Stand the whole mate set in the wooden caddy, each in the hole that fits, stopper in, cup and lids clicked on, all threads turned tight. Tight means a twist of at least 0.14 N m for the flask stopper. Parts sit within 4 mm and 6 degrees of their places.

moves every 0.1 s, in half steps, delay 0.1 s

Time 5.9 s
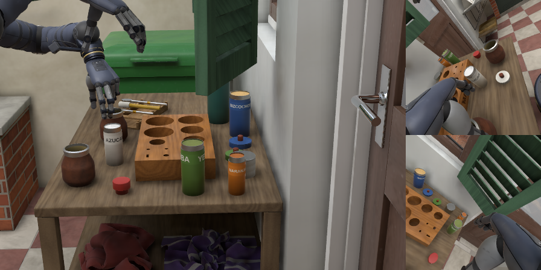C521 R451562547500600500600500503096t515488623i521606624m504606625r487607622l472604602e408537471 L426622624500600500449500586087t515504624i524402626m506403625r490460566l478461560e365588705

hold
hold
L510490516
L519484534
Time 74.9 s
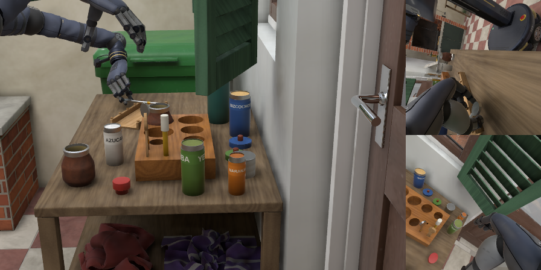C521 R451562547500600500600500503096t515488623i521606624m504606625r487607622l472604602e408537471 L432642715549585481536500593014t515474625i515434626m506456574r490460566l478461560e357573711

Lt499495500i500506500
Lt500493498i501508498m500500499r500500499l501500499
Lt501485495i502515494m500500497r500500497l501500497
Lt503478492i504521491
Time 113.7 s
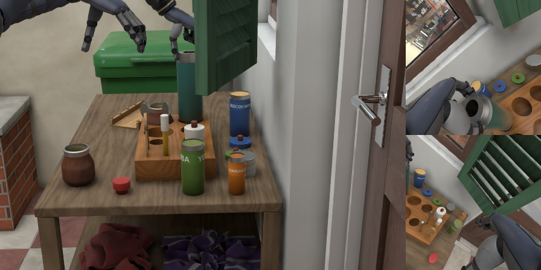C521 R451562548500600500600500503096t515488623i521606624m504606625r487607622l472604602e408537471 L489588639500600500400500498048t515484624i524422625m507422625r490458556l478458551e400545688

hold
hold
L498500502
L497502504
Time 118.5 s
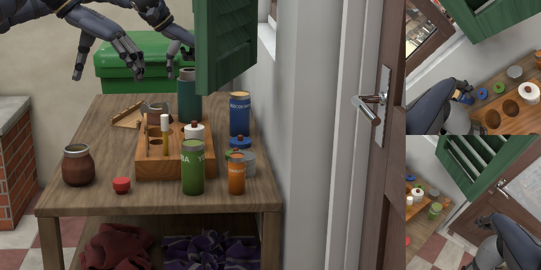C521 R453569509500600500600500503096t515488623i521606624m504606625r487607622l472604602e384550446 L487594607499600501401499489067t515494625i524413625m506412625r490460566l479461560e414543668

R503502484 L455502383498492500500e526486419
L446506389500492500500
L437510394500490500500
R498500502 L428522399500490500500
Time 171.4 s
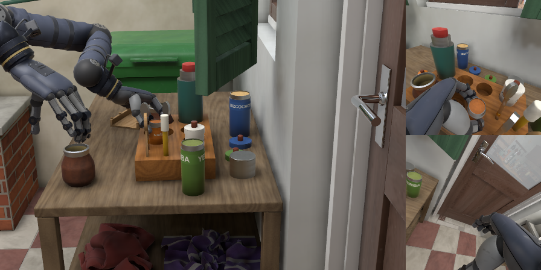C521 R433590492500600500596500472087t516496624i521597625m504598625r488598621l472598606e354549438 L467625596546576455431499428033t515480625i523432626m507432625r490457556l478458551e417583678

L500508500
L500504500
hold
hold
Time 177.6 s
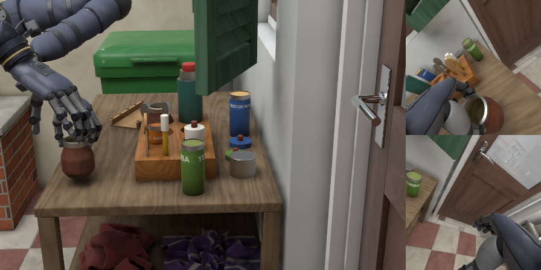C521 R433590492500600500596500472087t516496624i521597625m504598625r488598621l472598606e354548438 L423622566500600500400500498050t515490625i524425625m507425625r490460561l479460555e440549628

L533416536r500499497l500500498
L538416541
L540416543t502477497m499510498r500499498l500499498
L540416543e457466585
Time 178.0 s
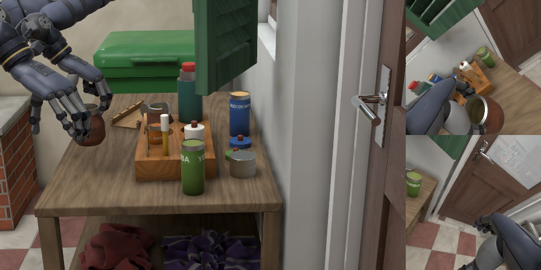C521 R433590492500600500596500472087t516496625i521597625m504598625r488598621l472598606e354548438 L430604575500600500400500497050t515490625i524426625m507425625r490459558l479460553e435539645

L540416543e456472577
L543418545m500510497r500499499l500499499e457484571
L545426548e459494566
L550436552e460500560
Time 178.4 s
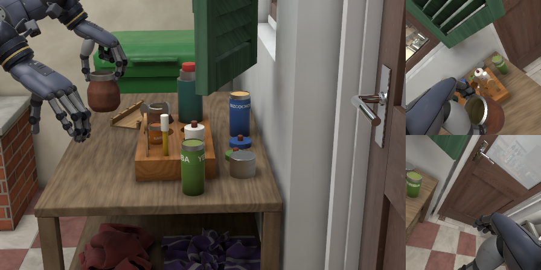C521 R433590492500600500596500472087t516496625i521597625m504598625r488598621l472598606e354548438 L440585584500600500400500498050t515490625i524426625m506425625r490459557l478459552e425533663

L554458557r500499499
L557484561
L557514561
L557540559
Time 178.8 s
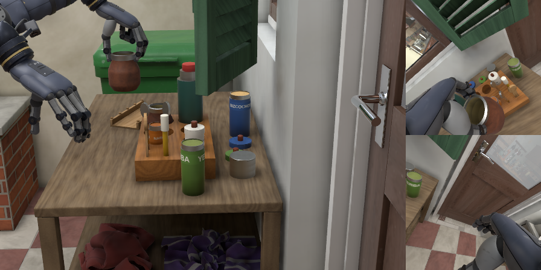C521 R433590492500600500596500472087t516496624i521597625m504598625r488598621l472598606e354548438 L452579597500600500400500498050t515490625i524426625m506425625r490458556l478459551e417537676

L552560553
L545572548
L538578541e480536527
L531580534e484528518
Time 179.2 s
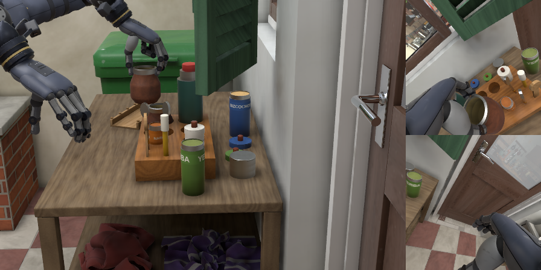C521 R433590492500600500596500472087t516496625i521597625m504598625r488598621l472598606e354548438 L463593609499600500400499497050t515490625i524426625m506425625r490458556l478459551e412547685

L521576523
L514570514
L507556509
L503540504
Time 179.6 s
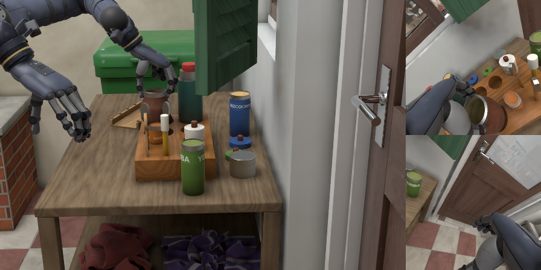C521 R433590492500600500596500472087t516496625i521597625m504598625r488598621l472598606e354548438 L467609614500600500400500498050t515490625i524426625m506425625r490458556l478459551e410553687

L500520500
hold
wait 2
L500498502
L502500502
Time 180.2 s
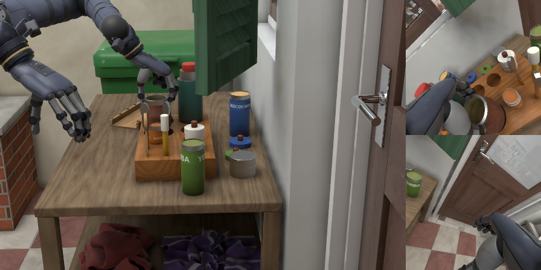C521 R433590492500600500596500472087t516496624i521597625m504598625r488598621l472598606e354548438 L467613614500600500400500497050t515490625i524426625m506425625r490458556l478459551e410555687

L504500501
L504500501
L502504502
L500508500
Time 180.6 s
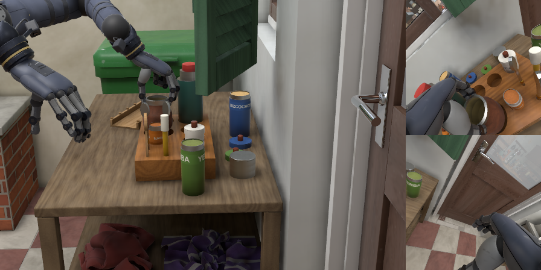C521 R433590492500600500596500472087t516496625i521597625m504598625r488598621l472598606e354548438 L468613614500600500400500497050t515490625i524426625m506425625r490458556l478459551e410555687

L500510500
L500510500
L500510500
L500508498
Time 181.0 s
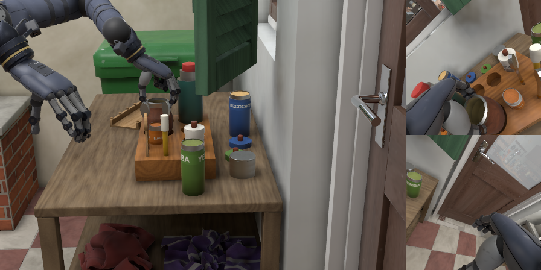C521 R433590492500600500596500472087t516496624i521597625m504598625r488598621l472598606e354548438 L468615614500600500400500497050t515490625i524426625m506425625r490458556l478459551e410556687

L500508498502500500500
L500508498
L500510500
L498510500
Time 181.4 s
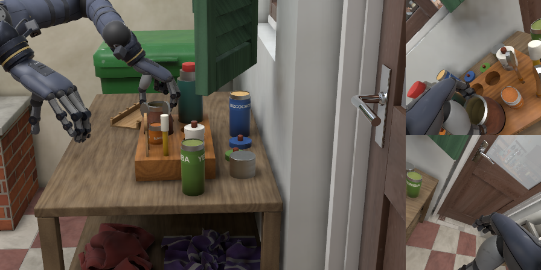C521 R433590492500600500596500472087t516496625i521597625m504598625r488598621l472598606e354548438 L468618614500600501400500497050t515490625i524426625m506425625r490458556l478459551e411556687

L498510500502500498500
L500508498
L500508498
L500508500
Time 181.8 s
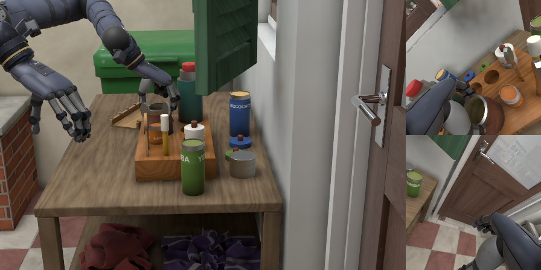C521 R433590492500600500596500472087t516496625i521597625m504598625r488598621l472598606e354548438 L468620614501600502400501497050t515490625i524426625m506425625r490458556l478459551e412557686

L498510500
L498510500
L500510500
L500510500
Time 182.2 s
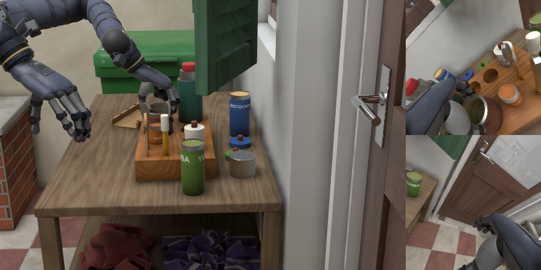C521 R433590492500600500596500472087t516496625i521597625m504598625r488598621l472598606e354548438 L468622614501600502400501498050t515490625i524426625m506425625r490458556l478459551e412558686

L500508498
L500508498
L500510500e503498495
L500510500e502494500
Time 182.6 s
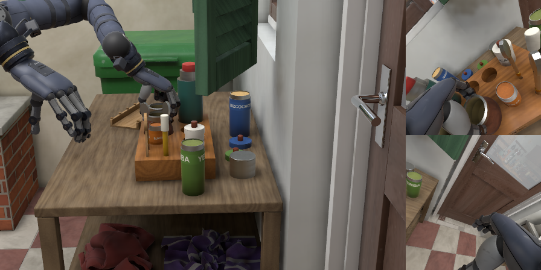C521 R433590492500600500596500472087t516496624i521597625m504598625r488598621l472598606e354548438 L468624614501600502400501498050t515490625i524426625m506425625r490458556l478459551e412558686

hold
hold
hold
hold
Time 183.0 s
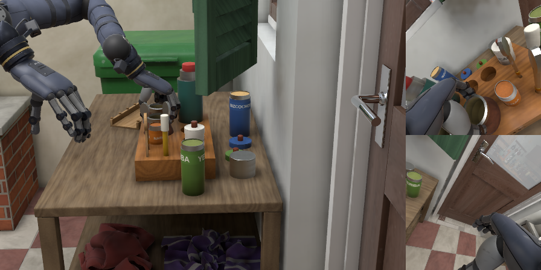C521 R433590492500600500596500472087t516496625i521597625m504598625r488598621l472598606e354548438 L468626614501600502400501498050t515490625i524426625m506425625r490458556l478459551e413558685

Lt501488499i499507499m500505499
Lt500501500i500501500m500501500
Lt500501500i500498500m500498500
L500498500t500502500i500497500m500497500
Lt500502500i500496500m500496500
Lt500507500i500489500m500489500r500501502l500501501
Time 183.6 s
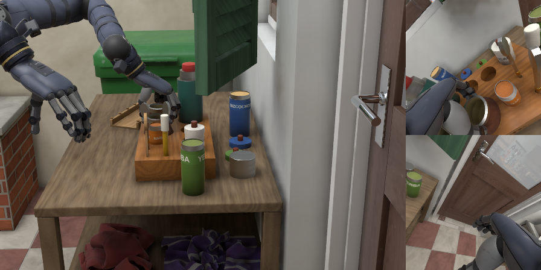C521 R433590492500600500596500472087t516496625i521597625m504598625r488598621l472598606e354548438 L468626614501600502400501498055t515493624i524423625m506423625r490458556l478459551e413558685

Lt500511500i500484500m500484500r500503503l500501504
Lt500506500r500502506l500501503
Lt500501500r500501504l501501505
Lt500497500i499498500r500500503l501501504
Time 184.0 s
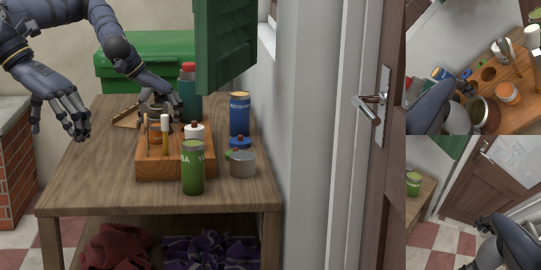C521 R433590492500600500596500472087t516496625i521597625m504598625r488598621l472598606e354548438 L468626614501600502400501498080t515503625i524408626m506408626r490460560l478460554e413557685

L498496500t500497500i499504500m500504500r500500505l501501505
L496476503t500496500m500505500
L493456509t500496500i500504500
L483450527500498500500t499498500i501500500m500500499
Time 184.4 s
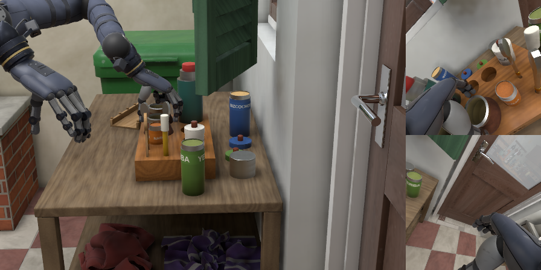C521 R433590492500600500596500472087t516496625i521597625m504598625r488598621l472598606e354548438 L468623614501600502400501498074t516499625i524410625m506410625r490460565l479461560e412557686

L472456548500494502500t500490500i500505500m500505499r500499499l500500499
L464472578500492502500t500498500i500501500m500501500r499500500
L461486600500490500500t500491500i499505500m500505500r500500499
L472498615498488500500t500503500i500498500m500498501r500500501
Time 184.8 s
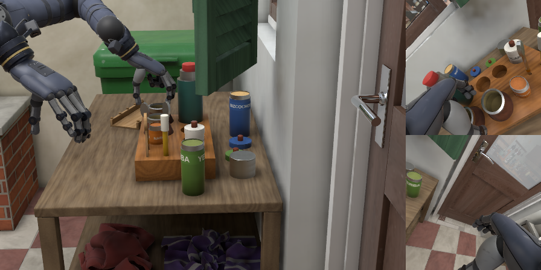C521 R433590491500600501596500472087t516496625i521597625m504598625r488598621l472598606e354548438 L463614625501600502400501494063t515492625i524413625m506414625r490460566l479461559e400558694

L488506619498486500500
L514520615500484500500l500500501e422526523
L539534606500486502500e459520510
L559548593500488502500
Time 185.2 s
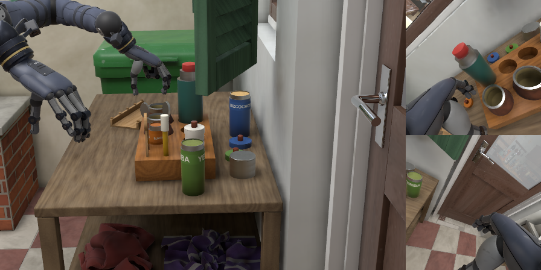C521 R432590492500600500596500472087t516496624i521597625m504598625r488598621l472598606e354548438 L460616650501600500401501483067t515494625i524412625m506412626r490460566l479461559e378564703

L572560581500488500500
L574564564500490498500
L569558549500492498500
L551548529500494500500
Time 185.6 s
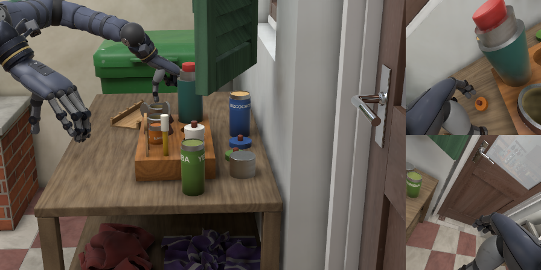C521 R433590492500600500596500472087t516496625i521597625m504598625r488598621l472598606e354549438 L475628668500600500403499475068t515494625i524412625m506412626r490460567l479461560e382564703

L530538514
L513522504502498498500
hold
hold
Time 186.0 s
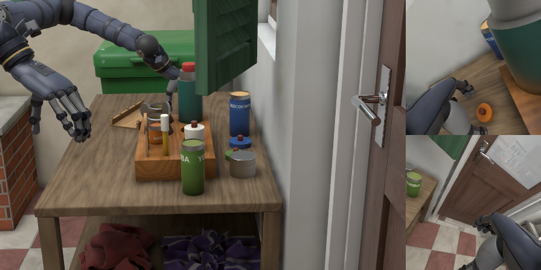C521 R433590492500600500596500472087t516496624i521597625m504598625r488598621l472598606e354549438 L482636673499600500404499472068t515494625i524412625m506412626r490460567l479461560e389563700

hold
L500508500t500497500i500504500m500504500
L500516500t500496500i500505500m500505500
L500522500m500505500
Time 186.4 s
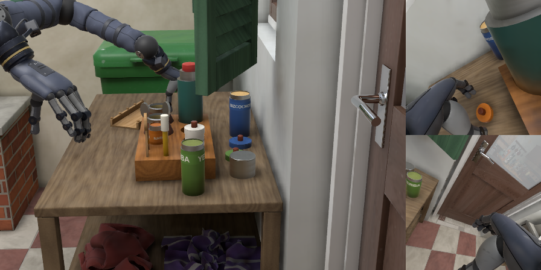C521 R433590492500600500596500472087t516496625i521597625m504598625r488598621l472598606e354549438 L482637673500600500404500472067t515494625i524412625m506413626r490460567l479461560e389563700

L500524500t500496500i500505500m500505500
L500526500i500505500m500505500
L500524498t500496500i500505500m500506500
L500522500t500496500i500505500m500506500
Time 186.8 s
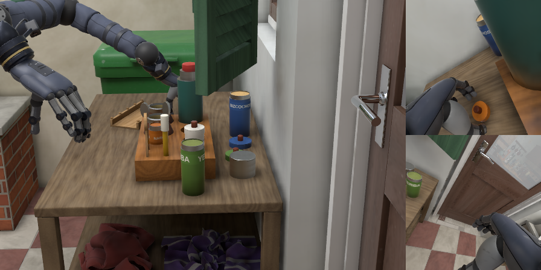C521 R433590492500600500596500472087t516496625i521597625m504598625r488598621l472598606e354549438 L482642673500600500404500472055t515489625i524419625m506419626r490460567l479461560e391564699

L500518500t500496500i500505500m500506500
L500512500t500496500i500505500m500506500
Lt500496500i500505500m500506500
Lt500496500i500505500m500506500
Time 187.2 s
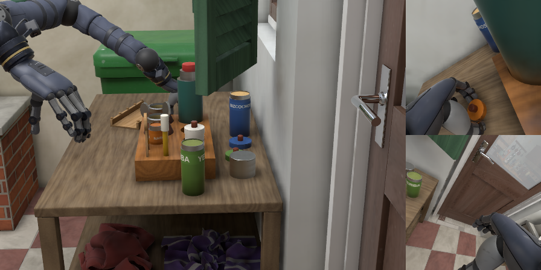C521 R433590492500600500596500472087t516496625i521597625m504598625r488598621l472598606e354549438 L482646673500600500404500472044t515485625i524425625m506427626r490460567l479461560e393564699

Lt499495500i500505500m500506500
Lt499500500i500505500m500501499
Li500506500m500500499
Lt501488498i499504499m500507498r500500498l500500499
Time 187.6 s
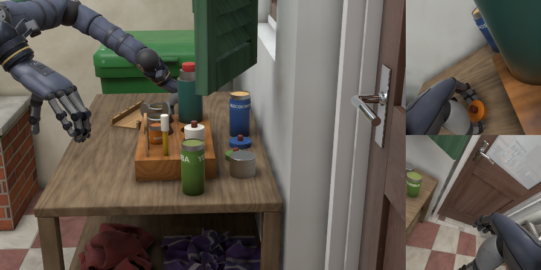C521 R433590492500600500596500472087t516496624i521597625m504598625r488598621l472598606e354549438 L482646673500600500404500472038t515484625i524430626m506430626r490460567l479461560e393564699

Lt502476495i499508498m500512497r500500497l501500497
Lt502479496i499506498m500509497
Lt502479495i499508497m500510496r500500497l501499497
Lt502478495i499509497m499511496r500500497l501500497
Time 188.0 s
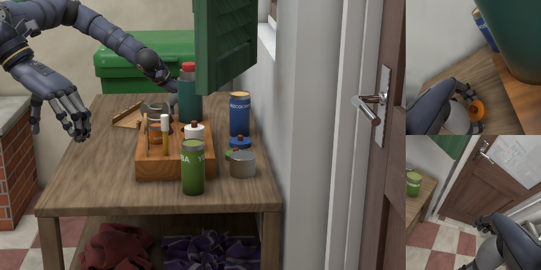C521 R433590492500600500596500472087t516496624i521597625m504598625r488598621l472598606e354549438 L482646673500600500404500472036t515482624i524432626m506432626r490460564l479461558e393564699

Lt502478495r500500497
Lt502477495m499512496r500500497l500500498
Li498510498r500500497l500500498
L498496498
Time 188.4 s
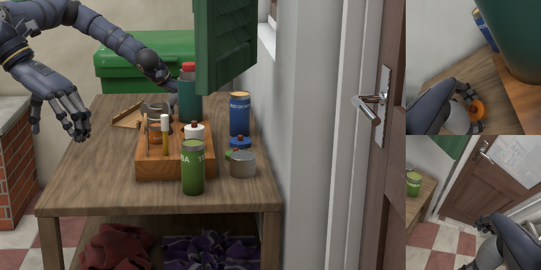C521 R433590492500600500596500472087t516496625i521597625m504598625r488598621l472598606e354549438 L482646673500600500404500472035t515482624i524431625m506432626r491460561l479461555e393564699

L493476495r500499497l500499498
L485454492
L471440484
L458434472r499499499l500499499
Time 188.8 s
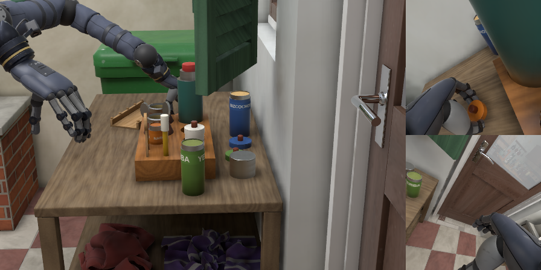C521 R433590492500600500596500472087t516496624i521597625m504598625r488598621l472598606e354549438 L481641672500600500404500472035t515482624i524431625m506432626r491459557l479460552e390564700

L446432463t502476494i499511497
L442432458t502473493i499512496m500514494r499499499l500499499
L441434452t502470492i498514496m500515494r500498499
L444436445
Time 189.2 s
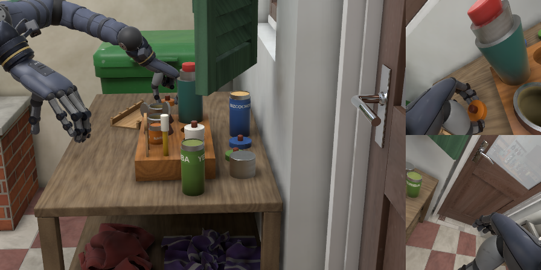C521 R433590492500600500596500472087t516496625i521597625m504598625r488598621l472598606e354549438 L470627664501600500404501472035t515481624i524431625m506432625r490458556l478459551e380564703

L445446437
L448458429
L454472420
L463484410
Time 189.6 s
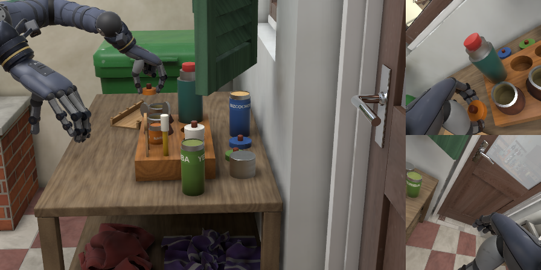C521 R433590492500600500596500472087t516496625i521597625m504598625r488598621l472598606e354549438 L457614651501600500404501472035t515482624i523432625m506432625r490457556l478458551e378564704

R500500500 L477492404e583478470
Re500498500 L490496400e599464458
L506498398e609460444
L518496401e608460432
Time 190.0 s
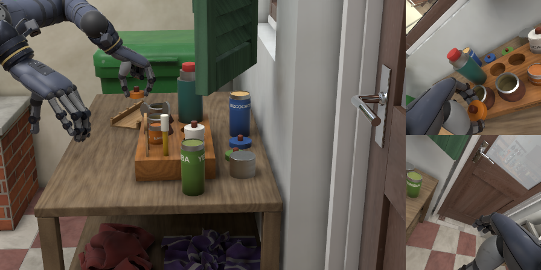C521 R433589492500600500596500472087t516496625i521597625m504598625r488598621l472598606e354548438 L452612630500600500404500472035t515482624i523432625m506432625r490457556l478458551e395559697

L529500403e602466419
L540498408
L547500415
L546504425
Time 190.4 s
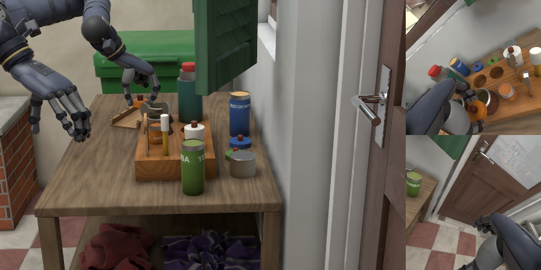C521 R433590492500600500596500472087t516496625i521597625m504598625r488598621l472598606e354548438 L458612609500600501404500472035t515482624i523432625m506432625r490457556l478458551e417552680

L538512440
L529520460
L517524479e515502478
L507526493
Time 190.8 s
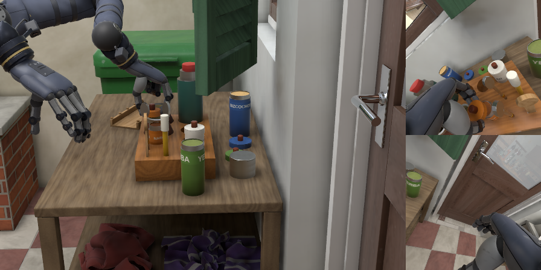C521 R433590492500600500596500472087t516496625i521597625m504598625r488598621l472598606e354548438 L467614595500600501404500472035t515482624i523432625m506432625r490457556l478458551e428551667

L502516498
hold
hold
Lt503465489i498515495m500517493
L500500502t504459485i498519494m500520491
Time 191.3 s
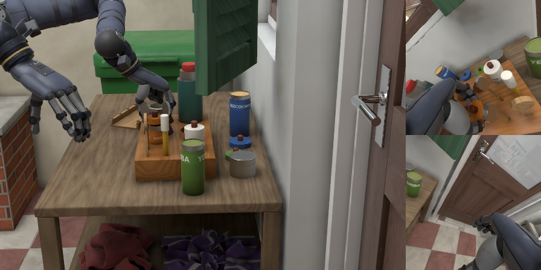C521 R433590492500600500596500472087t516496624i521597625m504598625r488598621l472598606e354548438 L468618594500600500404500472035t515482624i523432625m506432625r490457556l478458551e429552665

L502502502502500500500t504458484m500521490
L502506500
L502508500i497520493
L500510500
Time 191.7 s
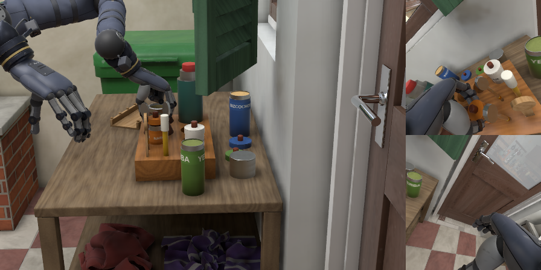C521 R433590492500600500596500472087t516496624i521597625m504598625r488598621l472598606e354548438 L468619594500600501404500472034t515481624i525432625m508432625r490457556l478458551e429552665

L500512500
L500512500
L500512500
L500510500
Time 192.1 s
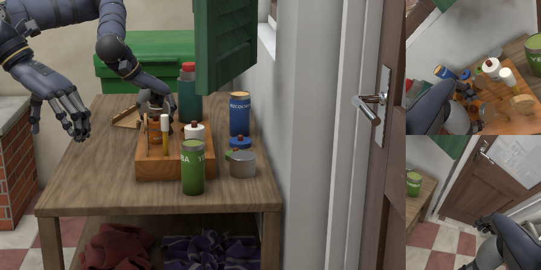C521 R433590492500600500596500472087t516496625i521597625m504598625r488598621l472598606e354548438 L468621595500600501404500472034t515481624i525432625m508432625r490457556l478458551e430553664

L500510500
L500510500
L498514500
L498518500500500502500t506458484i496519494
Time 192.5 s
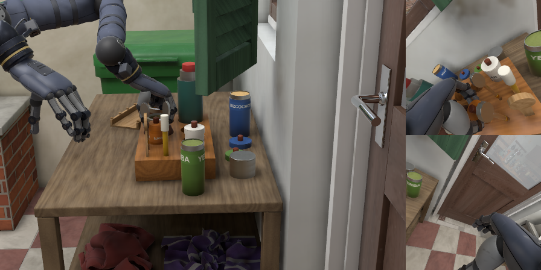C521 R432589492500600500596500472087t516496624i521597625m504598625r488598621l472598606e354548438 L468622595501600501404501472034t514481624i525432625m508432625r490457556l478458551e430554664

L498520500
L498520498
hold
L498518500t505458484m498521492
hold
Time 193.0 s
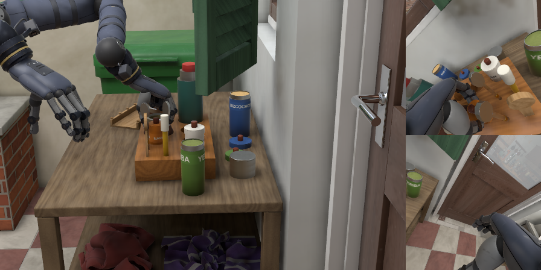C521 R432589492500600500596500472087t516496624i521597625m504598625r488598621l472598606e354548438 L468623594501600501404501472034t514481624i524432625m507432625r490457556l478458551e430555664

Lt504467490i498515496m498516495
L498508500t501488498i499505499m500506498
L498500500t500501500i500499500m501500500
Lt500502500i500498500m501498500
L498502500t501503500i500497500m501497500
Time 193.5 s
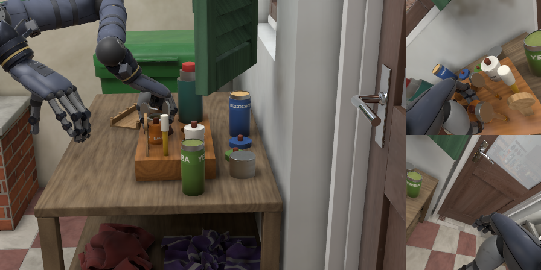C521 R433590492500600500596500472087t516496624i521597625m504598625r488598621l472598606e354549438 L468623594500600501404500472038t514483624i524431625m507430625r490457556l478458551e430555664

L498500500t501503500i500496500m500496500
Lt501509500i500488500m500488500r500502504l500501504
Lt501507500i500488500m499488500r500501503l500501503
Lt501504500m499492500r500502507l501502506
